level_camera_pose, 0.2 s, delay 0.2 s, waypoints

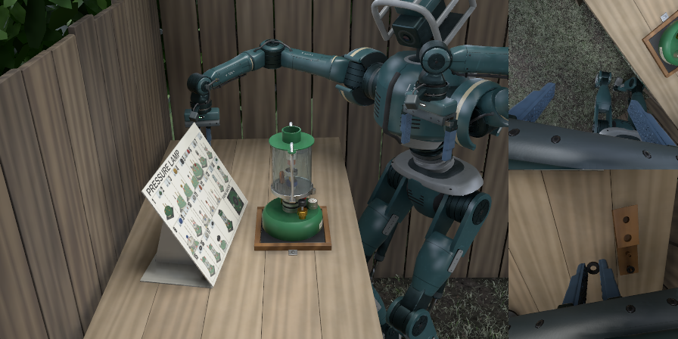R -195 757 1691, 0 100 0, -100 0 -4, 19. L 372 550 1174, 0 100 0, -55 0 83, 110. Base. Camera 881, -2 45 89, 100 4 0
R451689673500600500400500496019 L593637543500600500445500583110 B500500500

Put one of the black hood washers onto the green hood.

R461681668500600500400500496009
